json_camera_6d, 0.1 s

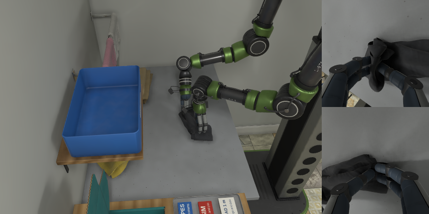R 126 14 1416, 3 82 58, -4 -58 82, 1, tips 0 -10 145, 12 8 145, -12 9 145. L 187 104 1283, 11 94 32, -18 -30 94, 8, tips 0 11 143, 12 -13 146, -12 -14 146. Base. Camera 1001, -3 -73 -68
{"right": {"position": [0.126, 0.014, 1.416], "rotation": [-0.999, 0.052, -0.015, -0.042, -0.576, 0.816], "gripper": 0.001, "thumb": [0.000, -0.010, 0.145], "index": [0.012, 0.008, 0.145], "middle": [-0.012, 0.009, 0.145]}, "left": {"position": [0.187, 0.104, 1.283], "rotation": [-0.977, 0.164, -0.134, -0.179, -0.300, 0.937], "gripper": 0.008, "thumb": [0.000, 0.011, 0.143], "index": [0.012, -0.013, 0.146], "middle": [-0.012, -0.014, 0.146]}, "base": [0.000, 0.000, 0.000]}

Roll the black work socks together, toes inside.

{"right": {"position": [0.126, 0.015, 1.417], "rotation": [-0.999, 0.053, -0.015, -0.042, -0.577, 0.816], "gripper": 0.006, "thumb": [0.000, -0.011, 0.145], "index": [0.012, 0.011, 0.146], "middle": [-0.012, 0.012, 0.146]}, "left": {"position": [0.190, 0.116, 1.271], "rotation": [-0.980, 0.155, -0.125, -0.167, -0.294, 0.941], "gripper": 0.000, "thumb": [0.000, 0.004, 0.140], "index": [0.012, -0.006, 0.143], "middle": [-0.012, -0.007, 0.143]}, "base": [0.000, 0.000, 0.000]}
